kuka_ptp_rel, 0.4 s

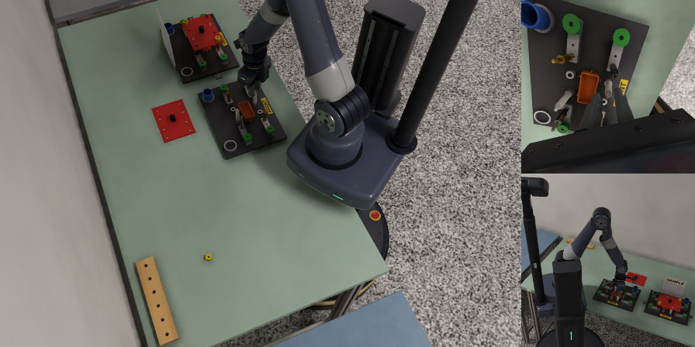R joints 104 39 113 0 28 -12, -21 -330 910, 0 -1 -100, -100 5 0, 22. Torso joints 585. Base. Camera 800 259 2134, -41 -28 -87, -56 83 -1

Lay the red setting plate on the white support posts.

PTP_REL {A1 -7.66, A2 -2.88, A3 -6.37, A4 -0.02, A5 9.06, A6 -4.97}
GRIP(26.1)
